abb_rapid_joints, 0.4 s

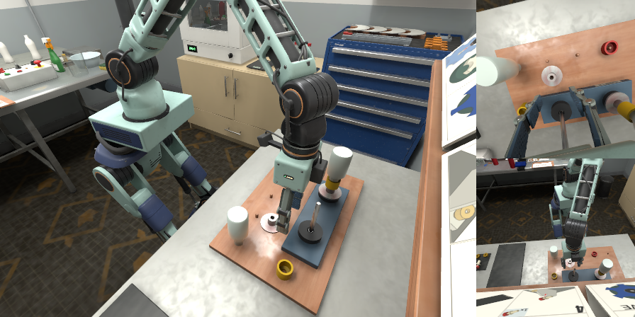R joints -2 43 -27 90 23 52 -27, 558 -151 79, 1 0 -100, 9 100 0, 67. Torso joints 330. Camera 602 -504 517, -34 70 -63, 91 42 -2
MoveAbsJ [-2.4,42.7,-26.7,90.5,23.0,51.6,-27.0], vmax, fine, tool0;
g_MoveTo 66.8;
Set_torso [329.5];

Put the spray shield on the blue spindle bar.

MoveAbsJ [-3.6,38.1,-27.7,98.8,22.7,48.4,-25.9], vmax, fine, tool0;
g_MoveTo 43.9;
